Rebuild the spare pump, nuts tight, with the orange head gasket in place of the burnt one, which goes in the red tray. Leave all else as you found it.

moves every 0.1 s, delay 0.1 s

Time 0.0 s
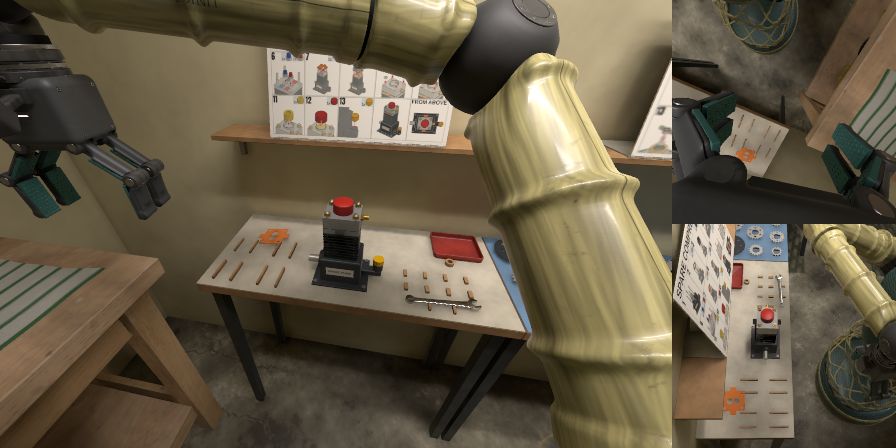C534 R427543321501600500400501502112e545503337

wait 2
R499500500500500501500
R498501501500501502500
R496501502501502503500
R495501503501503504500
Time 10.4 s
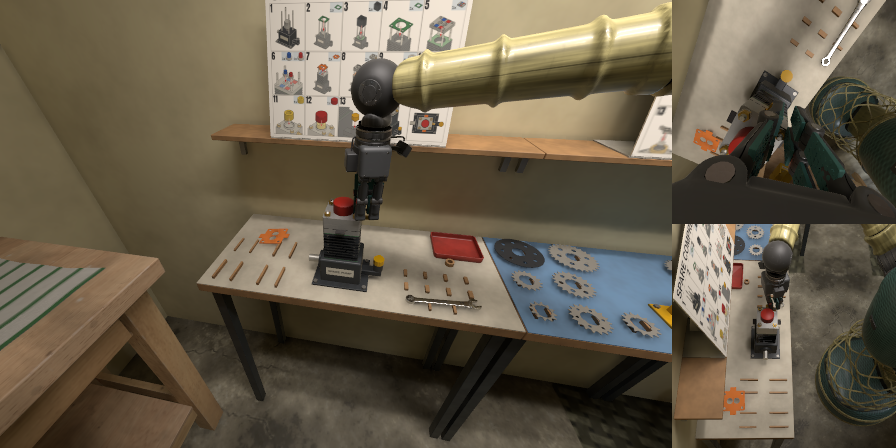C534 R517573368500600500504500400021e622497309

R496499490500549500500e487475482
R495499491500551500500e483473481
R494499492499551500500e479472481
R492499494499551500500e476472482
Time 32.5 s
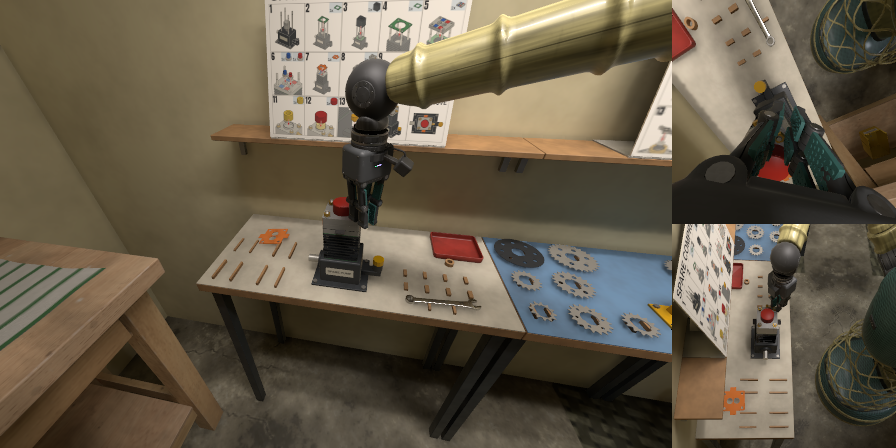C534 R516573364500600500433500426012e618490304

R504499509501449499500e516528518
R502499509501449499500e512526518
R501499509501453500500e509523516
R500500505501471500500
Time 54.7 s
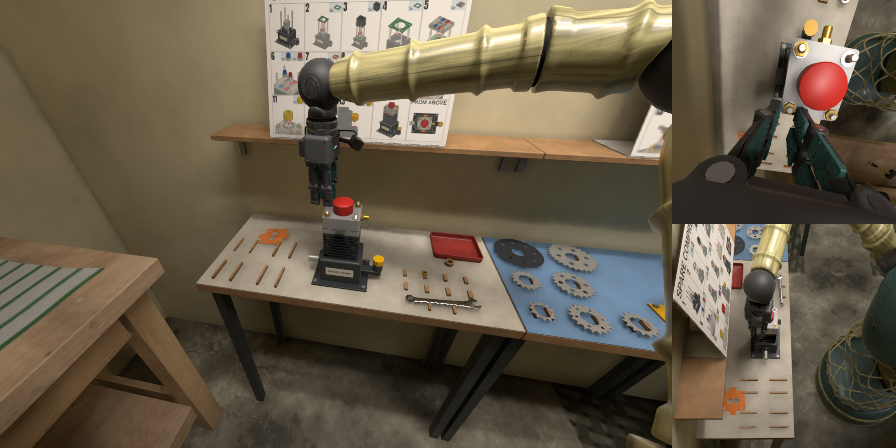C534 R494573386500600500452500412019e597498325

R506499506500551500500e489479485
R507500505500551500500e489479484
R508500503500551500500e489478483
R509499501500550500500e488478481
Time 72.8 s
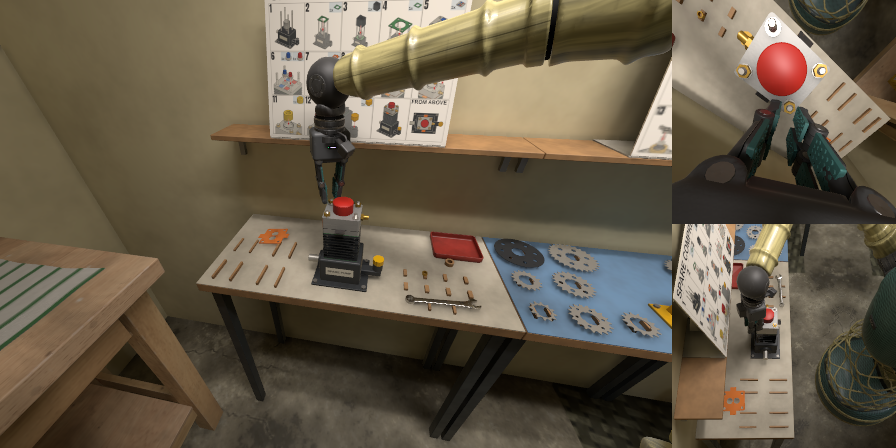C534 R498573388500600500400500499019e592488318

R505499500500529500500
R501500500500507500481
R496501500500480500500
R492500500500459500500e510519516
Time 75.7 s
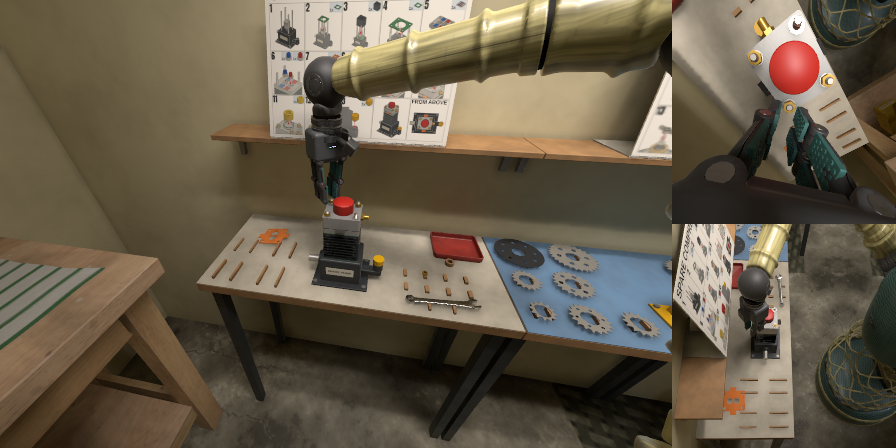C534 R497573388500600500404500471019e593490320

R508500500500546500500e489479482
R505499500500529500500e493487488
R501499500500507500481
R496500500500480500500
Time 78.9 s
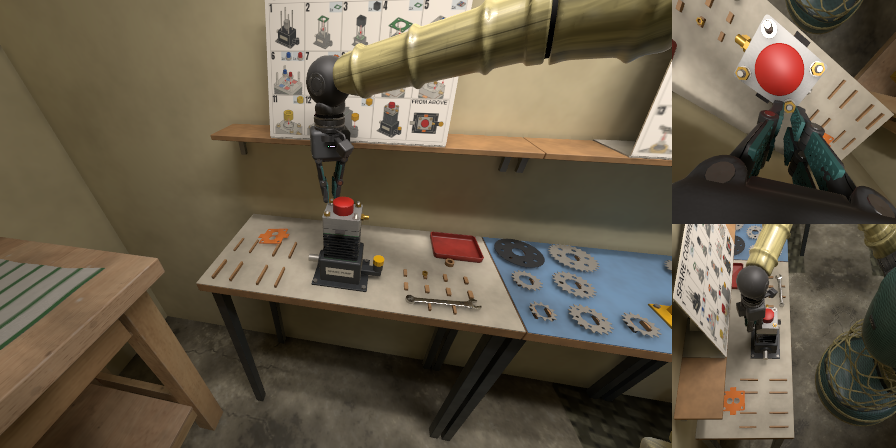C534 R496572388501600499406500466012e595493322

R492500494500449501500e511522516
R494500492500449500500e511522514
R495500491500449501500e511522513
R497500491499449501500e511522512
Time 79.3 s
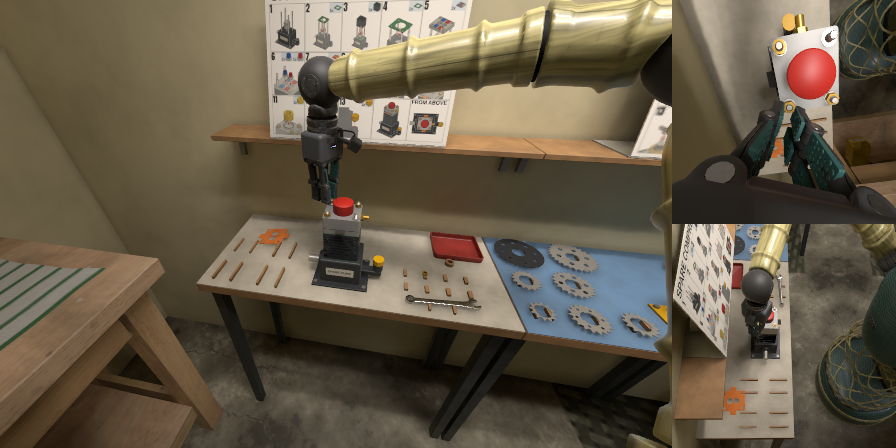C534 R493573385501600501456501410012e599502328

R499500491499453500500e511520510
R500500495500471500500
R500500499500493500510
R500500504499520500507
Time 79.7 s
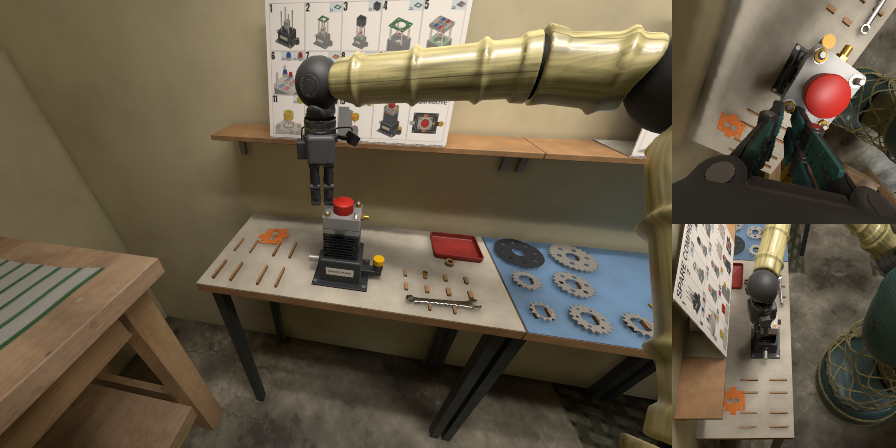C534 R492572382500600500509500400012e601507331

R501500507499541500500e493486493
R502500508500549500500e492483491
R503500509500550500500e491481488
R505499508500551500500e491480486
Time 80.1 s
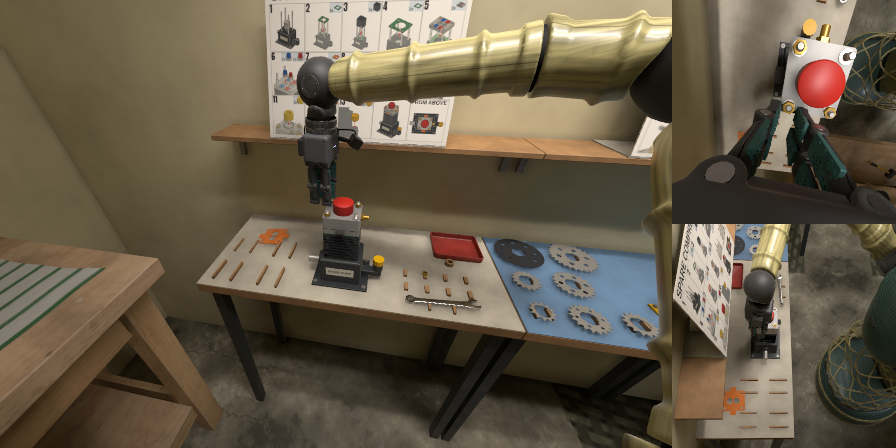C534 R493573386500600500453500412019e598500327

R506499506500551500500e491479485
R507499504500551500500e492478484
R509499503500551500500e491478483
R509500502500551500500e490478482
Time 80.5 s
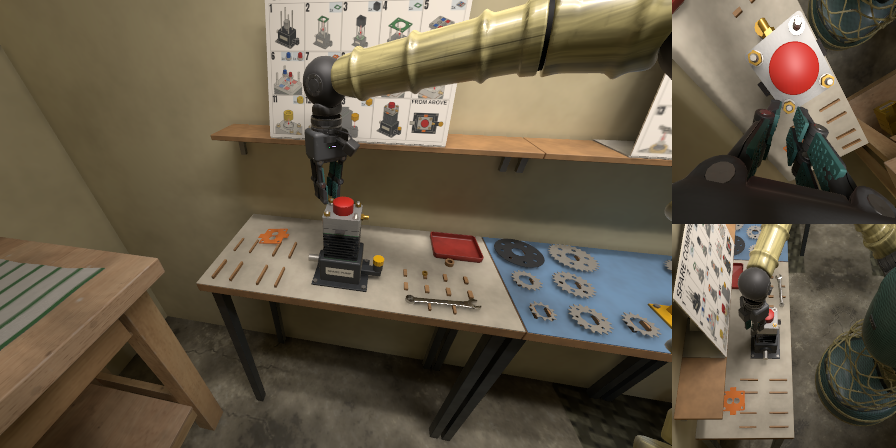C534 R496573388500600500404500470019e594491320

R508500500500547500500e490479482
R505499499500529500500
R501499499500507500481
R496500500500480500500
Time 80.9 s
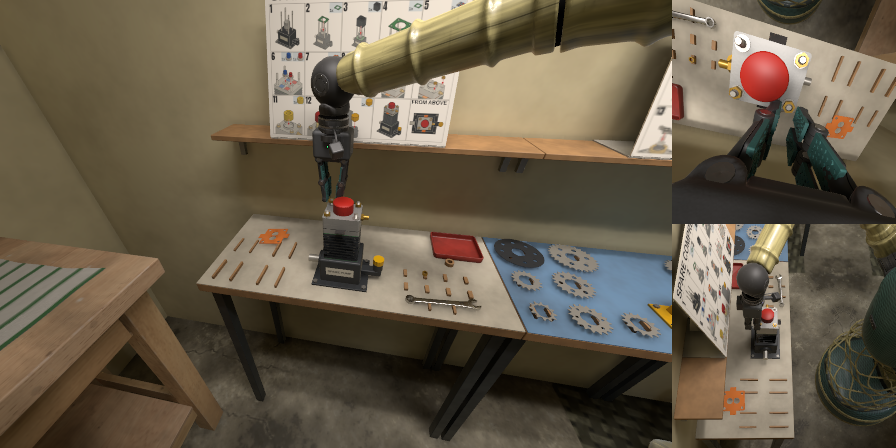C534 R500572388500600500403500524019e591485316

R492500501500459500500e509519516
R490500499500450500500e512524520
R490500498500449501500e512524519
R491500496500449501500e511523517
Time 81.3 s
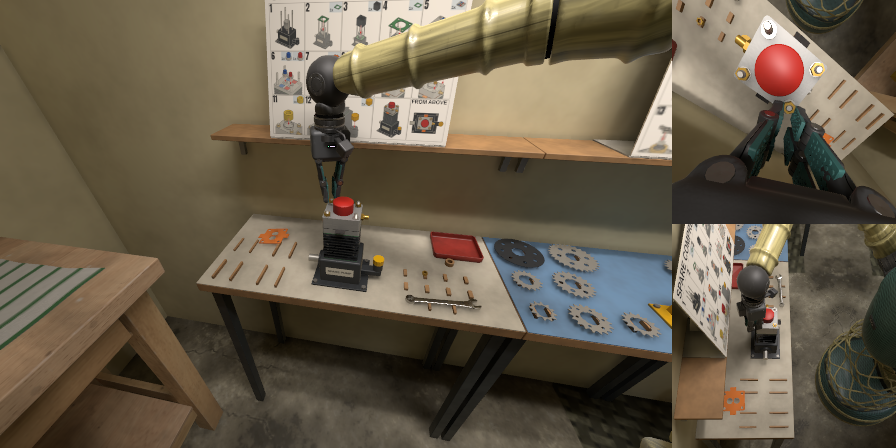C534 R496573388501600500406501466012e595494323

R492500494500449501500e511522515
R494500493500449501500e511522514
R495500492500449501500e511522513
R497500491500448501500e512522512
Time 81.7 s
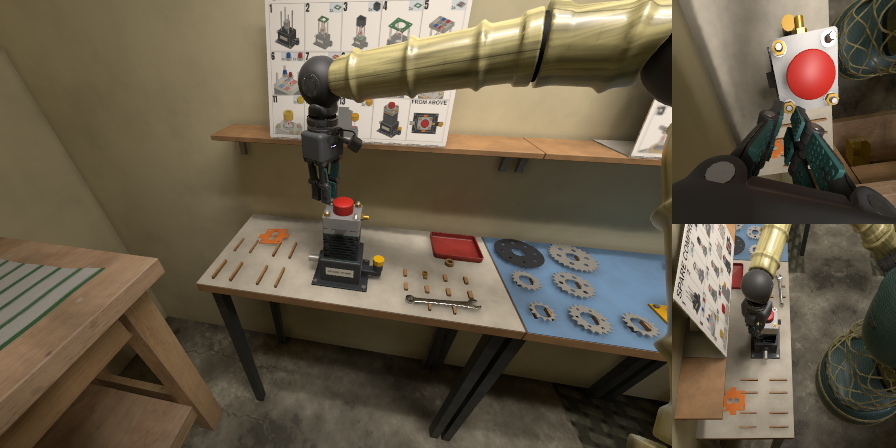C534 R493572385501600500456500410012e599502329

R498500491500453501500e511520510
R499500495500471501500e507513507
R500500498500489500500
hold
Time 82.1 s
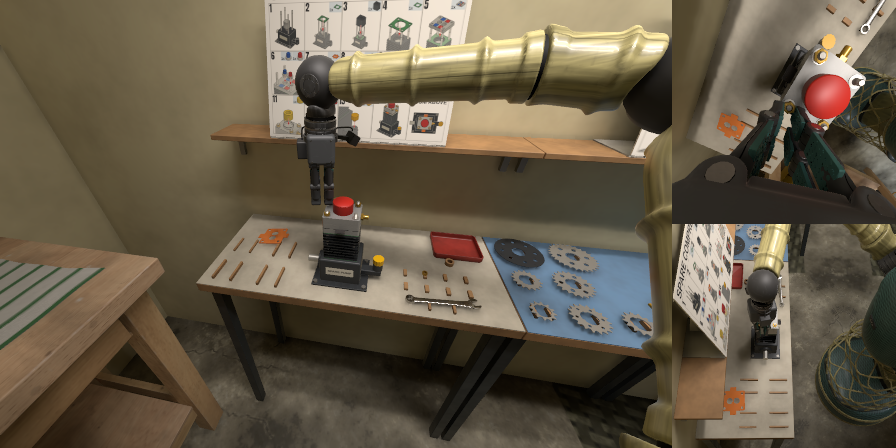C534 R493572382500600500510500400012e602508331

hold
hold
R500500501500504500510
R500500504499522500507
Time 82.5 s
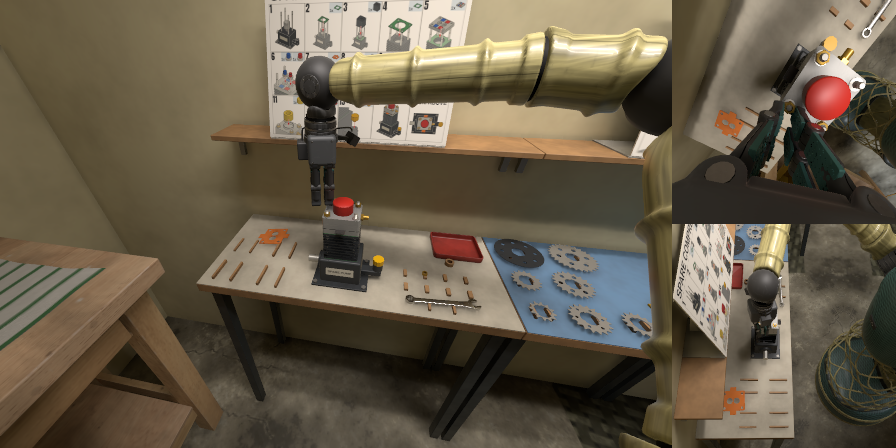C534 R493573383500600500508500400017e602508331

R500500507499540500500e492486493
R501499508500549500500e491483491
R503500509500551500500e491481488
R505499507500550500500e491480487
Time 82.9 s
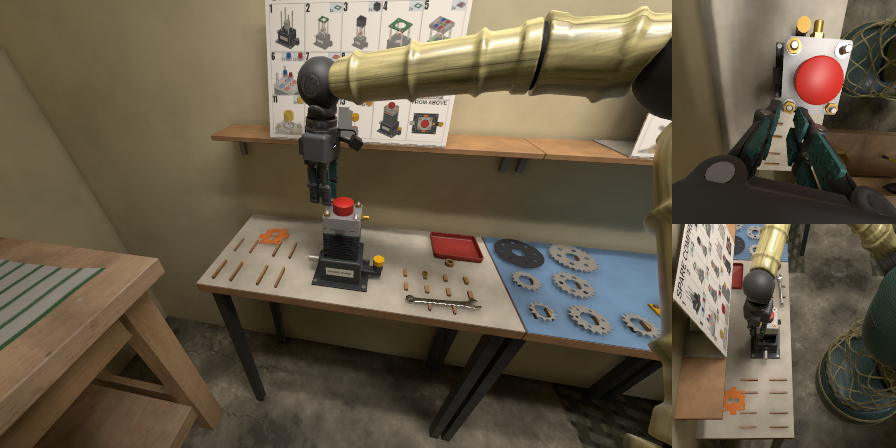C534 R494573386500600499444500417019e598500327

R506499506500551500500e491479486
R508499505500551500500e492479484
R509500503500550500500e491479483
R509500501500550500500e490478482
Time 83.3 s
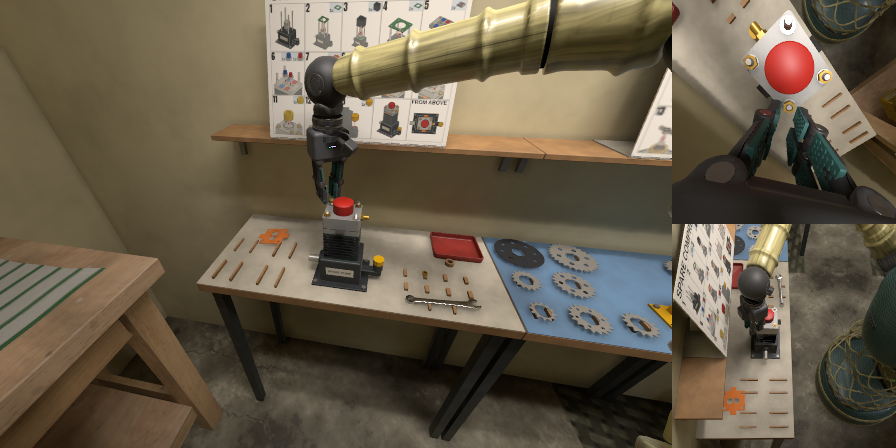C534 R497573388500600500402500480019e594491320

R508499500500547500500e490479482
R505499499500529500500
R501499500500507500481
R496500501500483500500
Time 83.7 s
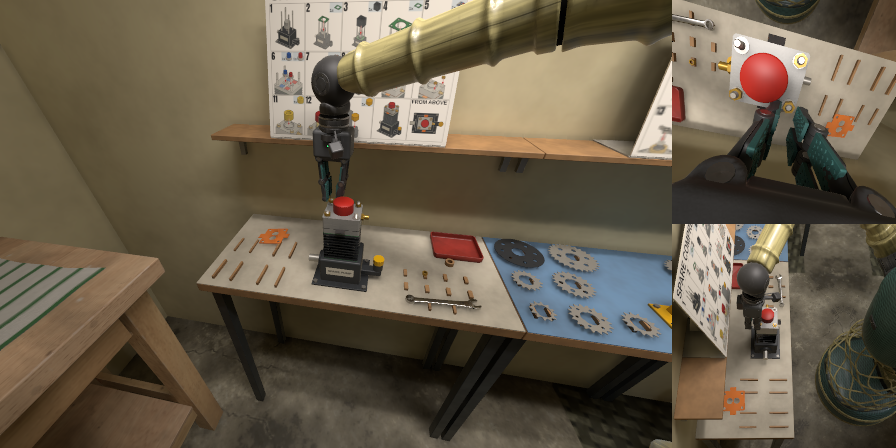C534 R499572388500600500403500523017e591485316

R493499500500464500500e508516515
R491499499500455500500e510521518
R491499498500454500500e510521517
R492499496500455500500e509520515
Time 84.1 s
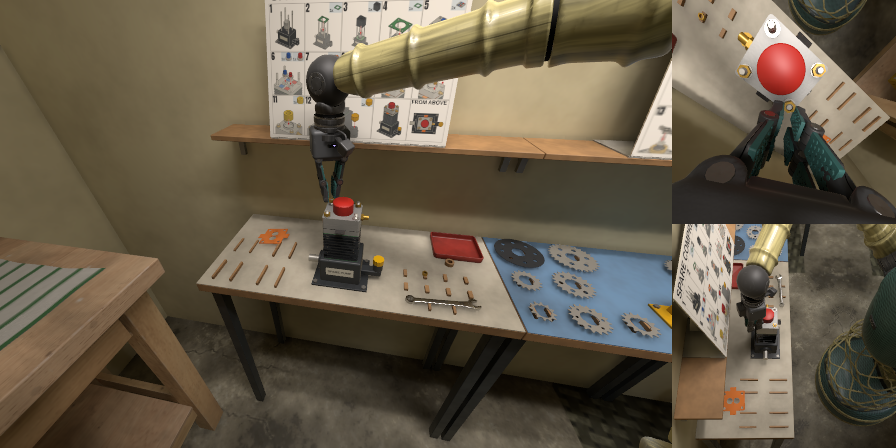C534 R496572388500600500407500464012e595493322

R493499495501455500500e509518513
R494499494501455500500e508518512
R495499494500458500500e507517511
R497499496499474500500
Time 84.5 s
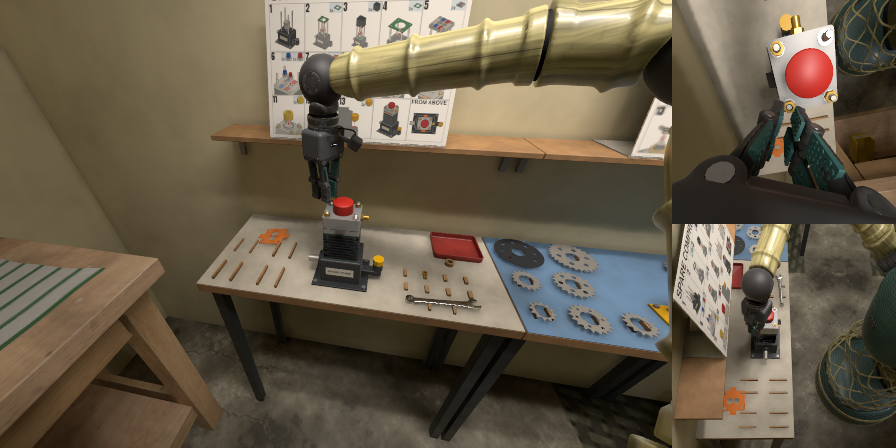C534 R493571386500600500449500414012e598501327

R499500499500491500500
hold
R500500499500500500500
R500498500
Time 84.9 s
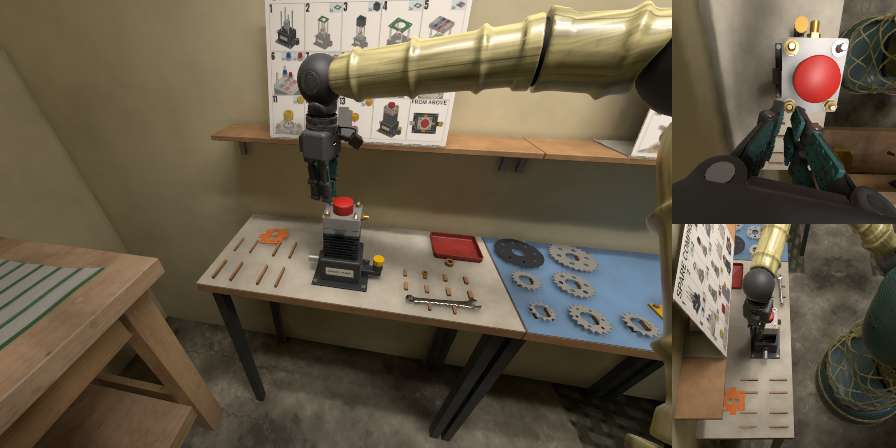C534 R493571385500600500456500410012e599502328

R500491500
R502483500
R514476501500501500500
R528473502500502500500e520496487
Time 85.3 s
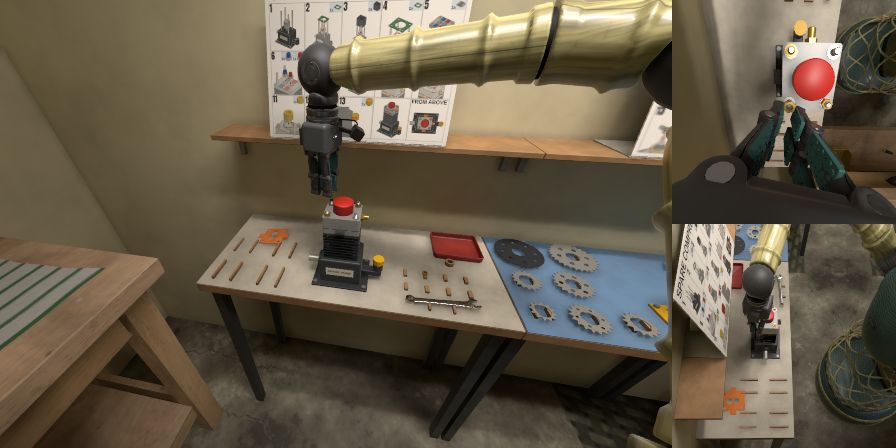C534 R496565386500600500456500410012e600499325

R540476502500504500500e530500484
R545484499500504500500e534501482
R545500492499504500500e537504481
R543515486499505499500e538508481
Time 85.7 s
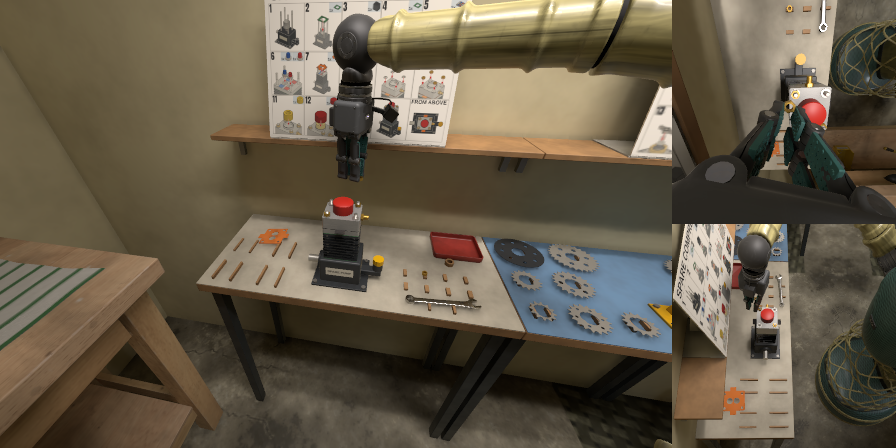C534 R514559385499600500451499413012e615500318

R541526483500505499500e538512482
R537530481500504499500e536514482
R533534479499504500500e533515484
R530536480500504500500e531516485
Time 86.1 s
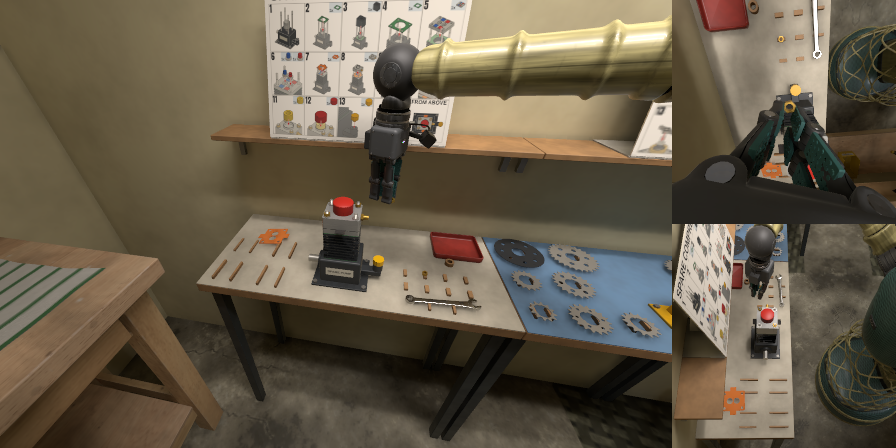C534 R531572377500600500445500416012e631506310

R529537480500504499500e530517485
R527538479500504500500e528519486
R525540480499504500500e526519487
R522542482499504500500e522519490
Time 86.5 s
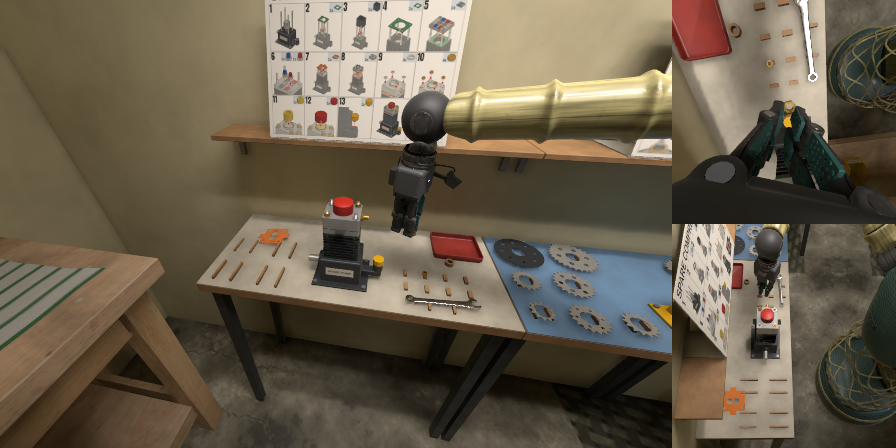C534 R543589368500600500440500420012e643514303

R513545487500504500500e514517497
R504546492500504499500e505514506
R491543499500504499500e493510517
R482539504500503500500e485507523
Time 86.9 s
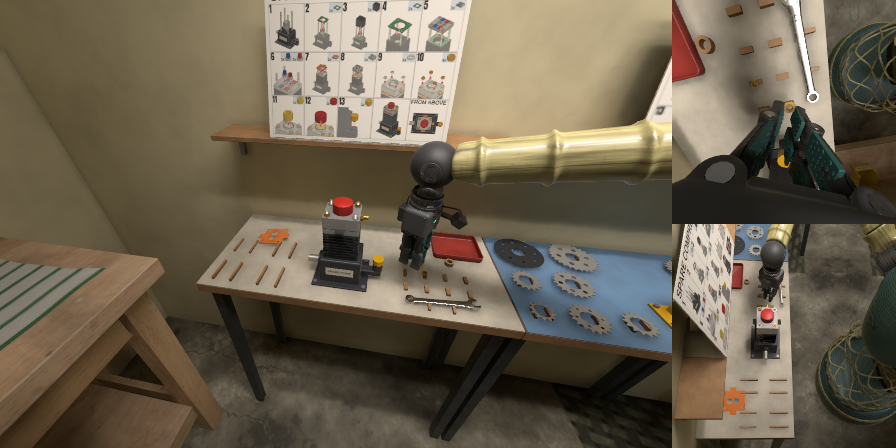C534 R545608364500600500435500424012e646520306

R485532504e488507520
R494525502e495508512
R499518501e499507506
R499512500
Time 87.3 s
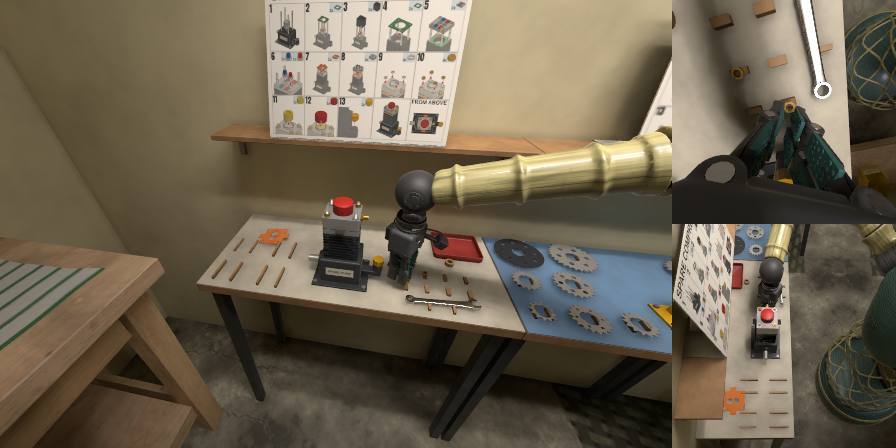C534 R541620365500600499434500424012e642523312

R499505500
R500501500500501500510
R500501500500501500509
R500501500500500500500
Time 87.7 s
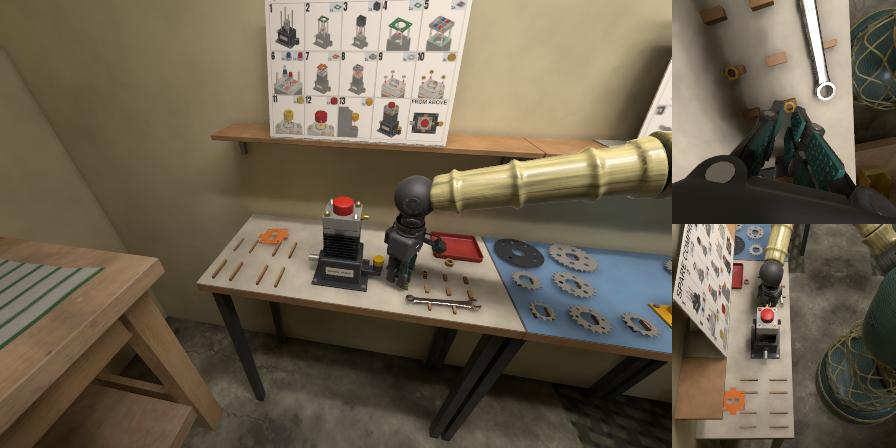C534 R541621365500600500434500425021e642523313

hold
hold
hold
R500490500
R500479498500501500503
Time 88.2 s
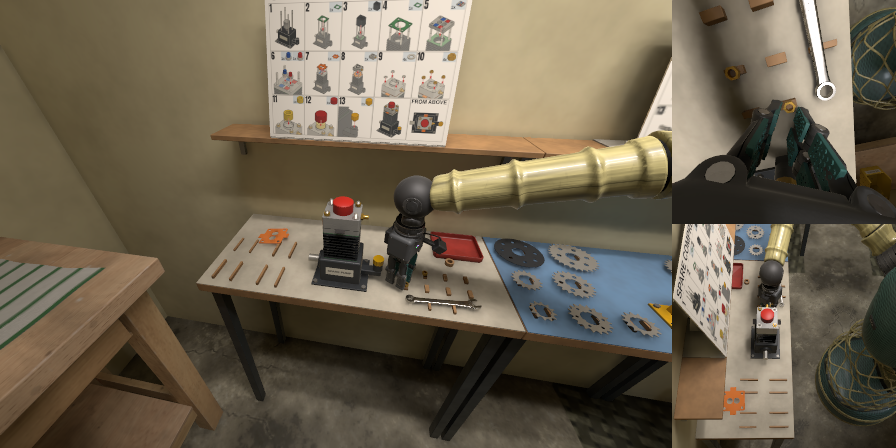C534 R541620365500600500434500425021e642523312

R499470486500509500500e506487485
R498466472500519500509e507483479
R494466465500528500500e503476476
R487468464499534500506e496471479
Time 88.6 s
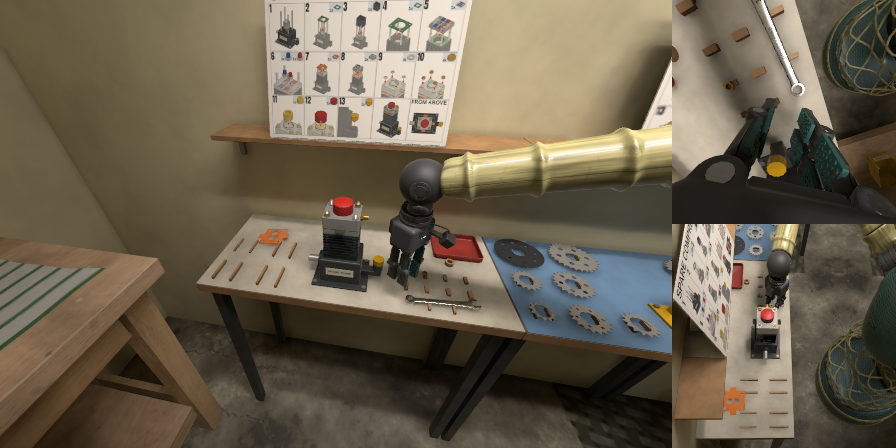C534 R540606355500600500417500444031e644515304

R477466473499537500500e483466487
R468463485499538500505e472461494
R463462494499537500500e464459498
R461463500499536500505e460460499
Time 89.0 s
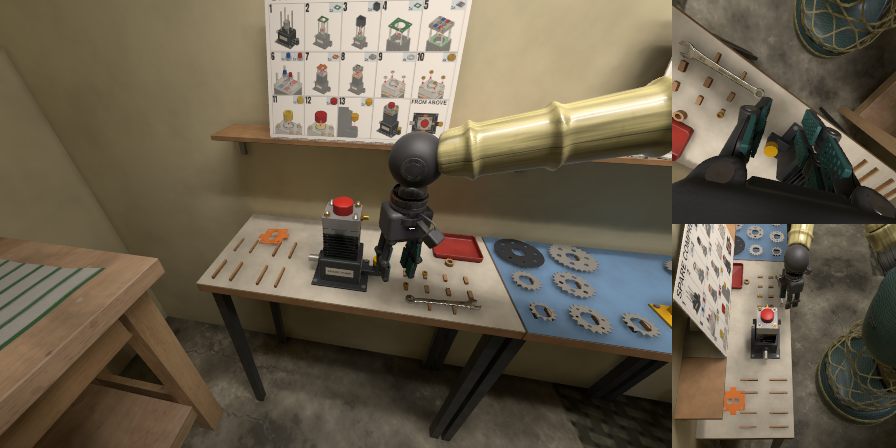C534 R528591348500600500400500497042e633499300

R460464504499534500500e457463499
R460464506499533501506e456465497
R460465509500533501500e455467495
R460466511500533501506e454469495
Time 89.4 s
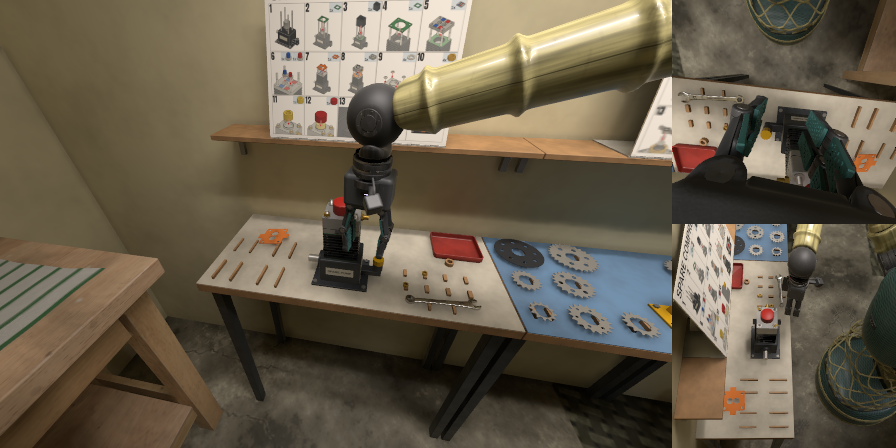C534 R511575350500600500412500547053e614483298

R461468515500534500500e452472495
R462471521500535500506e450475496
R468479531500534501500e453482501
R476488537500531501500e458489506
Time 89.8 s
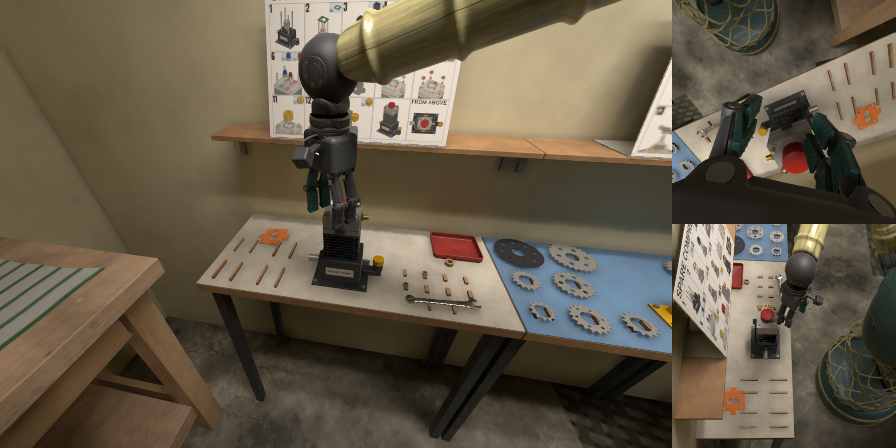C534 R495563360500600500447501585065e593472298

R486502529500521501500
R493511516501511500500
R498509506501504500500
hold
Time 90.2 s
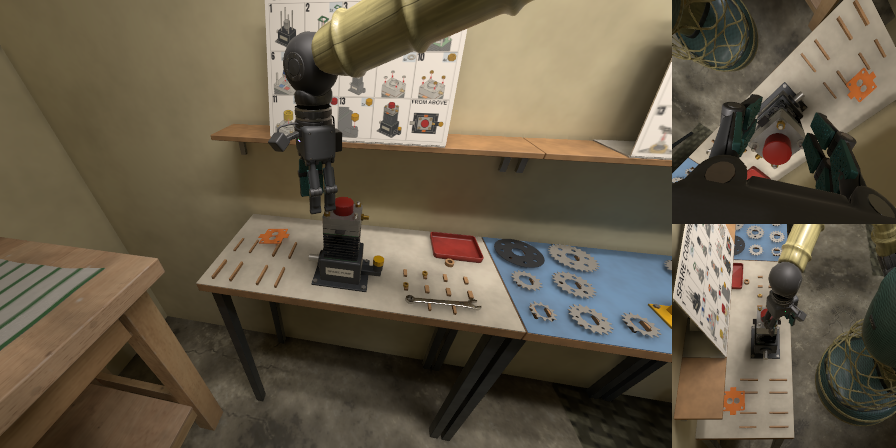C534 R491565368500600499466501594065e583471300

R501501500
hold
hold
hold
R500508500500500500460
